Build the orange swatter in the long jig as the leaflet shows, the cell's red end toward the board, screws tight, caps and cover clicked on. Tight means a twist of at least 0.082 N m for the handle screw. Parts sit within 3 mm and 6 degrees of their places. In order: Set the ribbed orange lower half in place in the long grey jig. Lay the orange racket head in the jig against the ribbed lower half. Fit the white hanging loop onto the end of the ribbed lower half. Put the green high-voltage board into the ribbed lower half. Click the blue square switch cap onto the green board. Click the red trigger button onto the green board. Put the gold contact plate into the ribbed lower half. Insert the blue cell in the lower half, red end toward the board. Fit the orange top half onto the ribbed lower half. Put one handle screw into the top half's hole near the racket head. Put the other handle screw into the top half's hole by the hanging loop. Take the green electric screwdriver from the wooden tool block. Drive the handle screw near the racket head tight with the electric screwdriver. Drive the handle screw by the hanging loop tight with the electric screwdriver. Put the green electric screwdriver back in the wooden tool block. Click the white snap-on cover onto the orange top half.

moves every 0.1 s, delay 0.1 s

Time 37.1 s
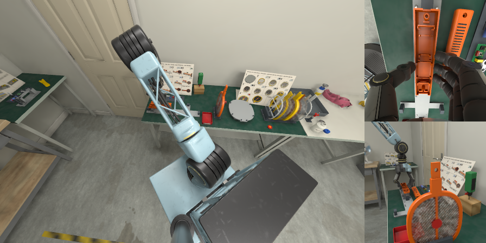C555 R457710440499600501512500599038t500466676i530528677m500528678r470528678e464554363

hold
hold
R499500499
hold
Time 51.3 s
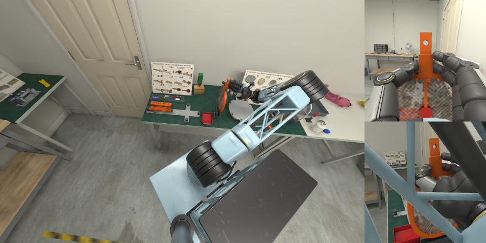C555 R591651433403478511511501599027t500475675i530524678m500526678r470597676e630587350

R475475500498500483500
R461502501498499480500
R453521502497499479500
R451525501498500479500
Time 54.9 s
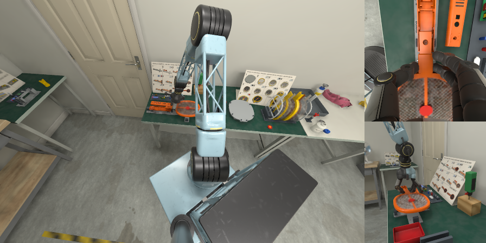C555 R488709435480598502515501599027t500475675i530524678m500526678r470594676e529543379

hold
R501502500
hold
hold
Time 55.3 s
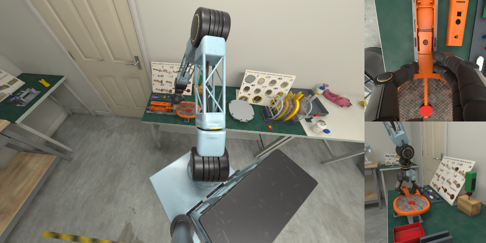C555 R488712435479598502517501599027t500475675i530524678m500526678r470594676e529545381

hold
hold
R499499500
hold
hold
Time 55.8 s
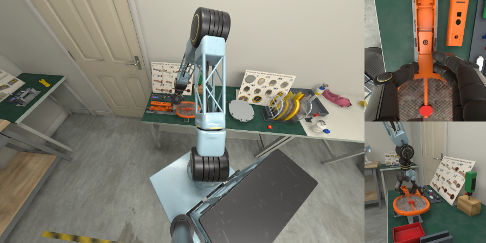C555 R488712435479598502517501599027t500475675i530524678m500526678r470594676e529545381

hold
R500502500500501500500
R500505500
R501504500499500500500
hold
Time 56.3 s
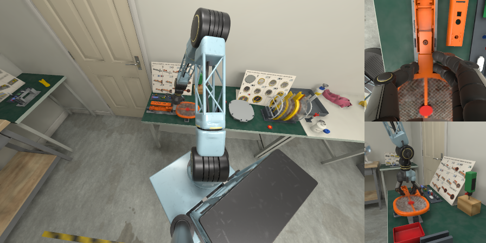C555 R488713435479598503518501598027t500475675i530524678m500526678r470594676e529546381

R500499499500500500500
hold
hold
hold
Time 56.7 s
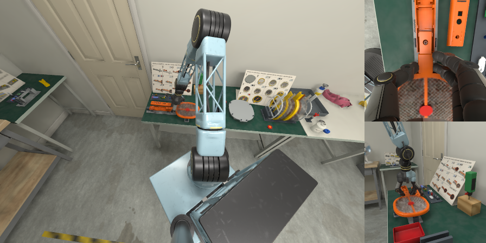C555 R488713435478598502517502598027t500475675i530524678m500526678r470594676e530546382

hold
R501500500
hold
hold
R500499500
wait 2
R500501500501500499500t500528488m500472488
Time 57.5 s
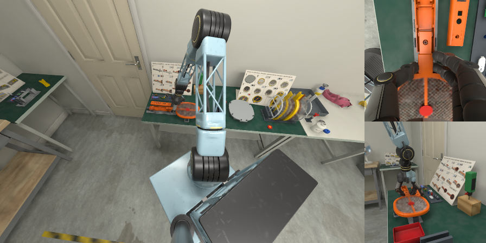C555 R488713435478598502517502598027t500475675i530524678m500526678r470594676e530546382

R500503500
hold
hold
hold
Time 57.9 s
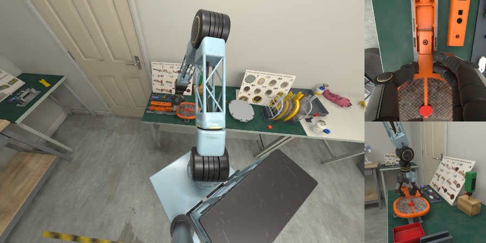C555 R488714435479598503517501598027t500475675i530524678m500525678r470594676e530547382

R500501500
R500503500t500522492i500482494m500479492
R500502500t500508498i500494499m500492498
Rt500499500i500501500m500501500
hold
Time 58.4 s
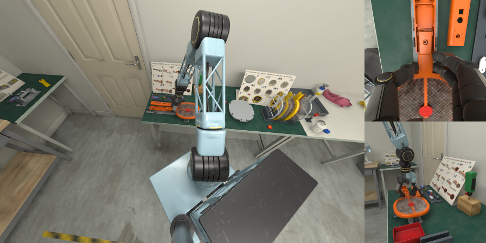C555 R488715435479598503517501598028t500474676i530524678m500526678r470594676e529547383

Rt500500499i500501500m500501500
Rt500500499
Rt500498500i500503500m500503500
Rt500494500i500507500m500506500r500510495
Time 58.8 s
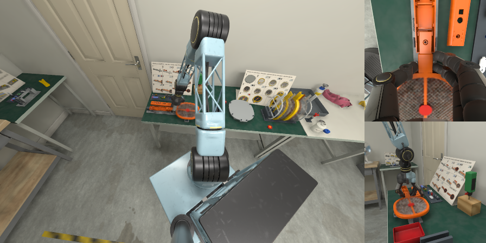C555 R488715435479598503517501598033t500472675i530526678m500528679r470594676e529547383

Rt500493500m500505499r500517491
Rt500495500r500517490
Rr500516490
Rr500513491
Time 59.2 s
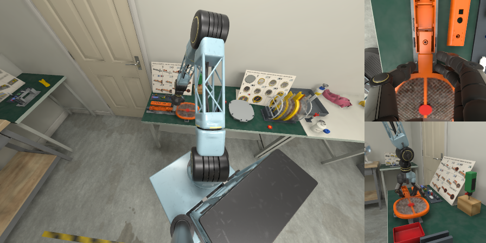C555 R488715435479598503517501598044t500466676i530532678m500533678r470609668e529547382

Rr500510492
hold
hold
Rr500504497
R500498500
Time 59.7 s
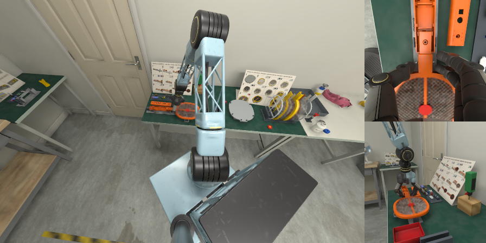C555 R488715435479598503517501598045t500465676i530533678m500533678r470622660e529547382

R500489500r500502498
R500479500
R500475500
R500479500
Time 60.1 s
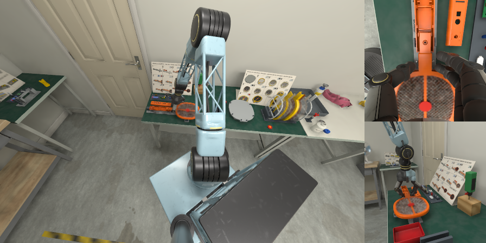C555 R488711435479598503517501598045t500465676i530533678m500533678r470625657e529544380

R500488500
hold
R499499500
hold
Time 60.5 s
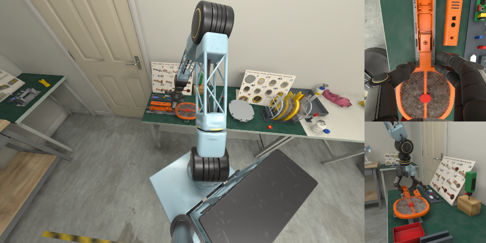C555 R488705435479598503517501598045t500465676i530533678m500533678r470625657e529540377

hold
hold
Rt500497501i500505501m500502501
Rt500483505i500521503m500516504
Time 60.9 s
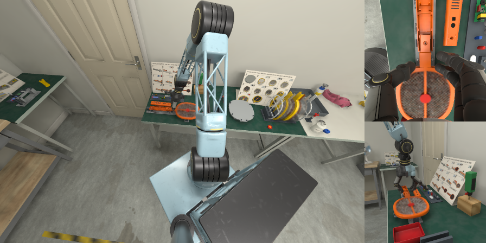C555 R488705435479598503517501598045t500465676i530533678m500533678r470625657e529540377

Rt500462506i500552501m500536505
Rt500451500i500579482m500543501
Rt500461497i500565477m500540496
Rt500478495m500524495
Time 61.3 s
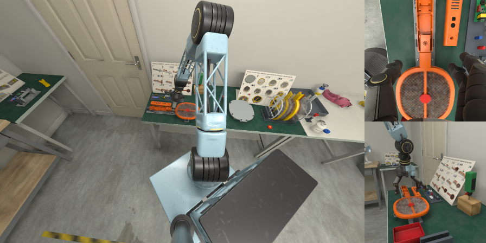C555 R488705435479598503517501598125t500425681i530601674m500573682r470625657e529540377

Rt500486495i500513490
Rt500493497i500506495
hold
R499501502500502500500t500502500m500497500
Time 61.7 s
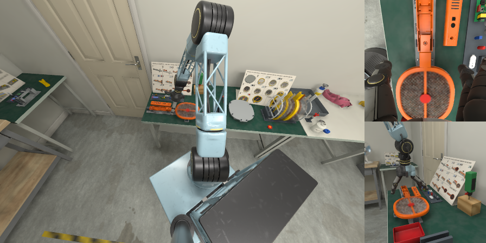C555 R488705435479598503517501598152t500408676i530624658m500590678r470625657e529540377

R498501506501507500500t500506500i500501499m500494500
R495502510501513501500t500509500m500491500
R494502512502517501500t500510499m500490499
R494503514502519502500t500509499m500490499
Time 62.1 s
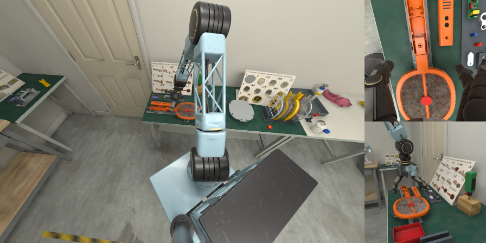C555 R487705438479598506530500595142t500416677i530623658m500581679r470625657e527541377

R492503514502520502500t500508499m500490499
R493503515502521502500t500507500m500490500
R492503515501520502500t500507500m500490500
R492503515501520503500t500507500m500490500
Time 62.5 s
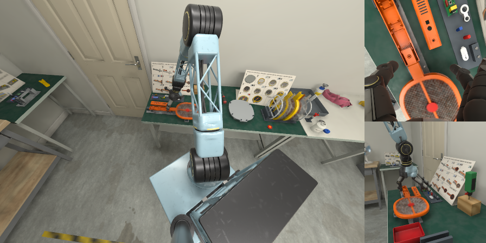C555 R484707445479597515556499583119t500426676i530623658m500568678r470625657e521542377

R493502516501520503500t500508500m500489500
R492501516500520503500t500508499m500489500
R492500515499520503500t500508499m500489500
R492501515499520503500t500508500m500489498
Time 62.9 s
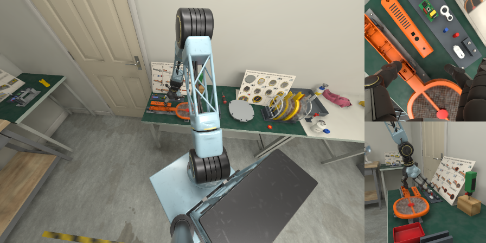C555 R481708451480596520577503563097t500434676i530623658m500555678r470625657e514543378

R493500516499520503500t500509500m500489493
R492500516498520503500t500509500m500489488
R492499516497520503500t500510500m500489485
R492499516497520503500t500509499m500490489
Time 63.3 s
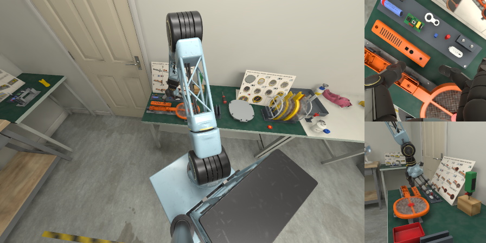C555 R477708458482596523592508538072t500444676i530623658m500539668r470625657e506546378

R492499516497520502500t500510494m500491495
R492499516497520502500t500511489m500490499
R491499516496520502500t500511486m500495500
R493500516496520502500t500510488m500496500
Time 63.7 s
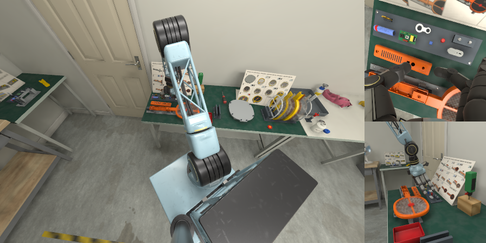C555 R475707465485596523599513509046t500458668i530623659m500527660r470625657e495549378

R492501516495519501500t500509492
R492502516495519501500t500507497
R492503516495519500500t500506500
R493504517494519500500t500505501
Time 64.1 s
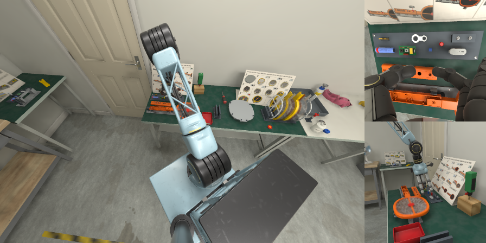C555 R471708471489598519597515480033t500469657i530623659m500525660r470625657e483556378

R492504517494519500500t500499500i500501499m500497499r500499501
R492506516494519499500t500500499i500499501m500493498r500495504
R493507516493519498500t500503500i500502498m500501500r500500499
R492508516493519498500t500503499i500502498m500499499r500500499
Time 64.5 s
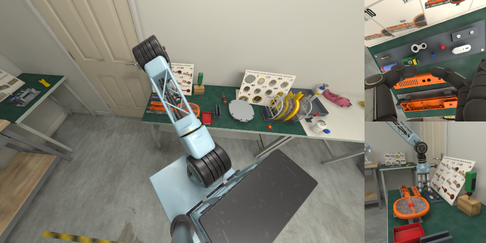C555 R468710478494599512587511453027t500471658i530622659m500521659r470622659e472567379

R493509516493519497500t500503500m500503501r500503497
R493509515493519497500i500503497r500501499
R493509515493518497500m500502501r500501500
R493510516493518496500
